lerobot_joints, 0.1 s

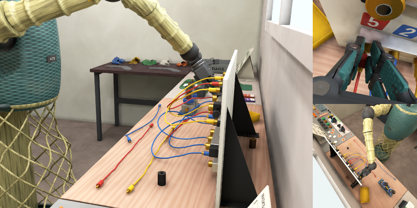R joints 112 -13 48 76 81 48 -85, 865 289 187, 62 3 -79, 6 -100 1, 13. Torso joints 712. Camera 1090 -1113 527, -34 90 -27, 94 35 0
{"j1.pos": 112.1, "j2.pos": -12.9, "j3.pos": 47.7, "j4.pos": 76.1, "j5.pos": 81.1, "j6.pos": 48.0, "j7.pos": -84.6, "grip.pos": 12, "t1.pos": 711.9}

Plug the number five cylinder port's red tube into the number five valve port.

{"j1.pos": 111.5, "j2.pos": -13.4, "j3.pos": 46.6, "j4.pos": 74.6, "j5.pos": 78.4, "j6.pos": 46.7, "j7.pos": -82.7, "grip.pos": 0, "t1.pos": 711.9}
